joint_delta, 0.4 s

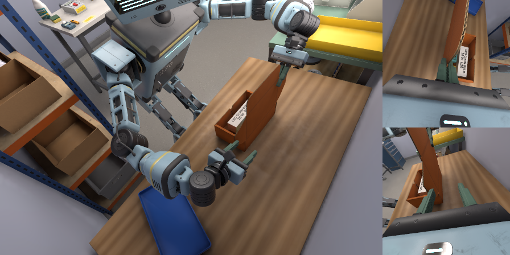R joints 104 43 -59 55 138 -82 -81, 651 -257 168, 7 94 -34, 100 -7 0, 56. L joints 122 26 -76 70 119 -72 -52, 623 34 201, -4 -72 -70, -100 6 0, 2. Torso joints 315. Base. Camera 828 -565 776, -50 38 -78, 77 60 -20

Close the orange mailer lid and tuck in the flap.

R476548486642510587545500 L501501500501500500502498 T499 B500500500
